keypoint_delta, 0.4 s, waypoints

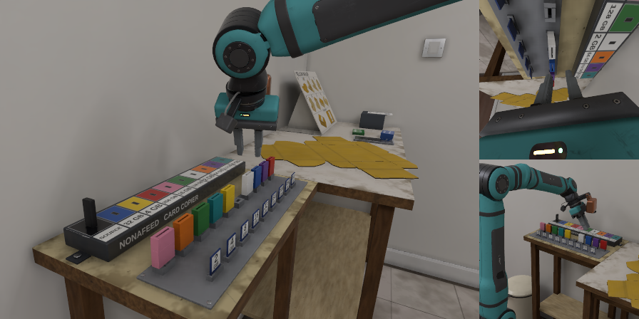R 25 155 594, 9 87 49, -98 0 18, 26. Camera 258, 1 29 96, 100 -4 0

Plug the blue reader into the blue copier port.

R503523523528500480535500502
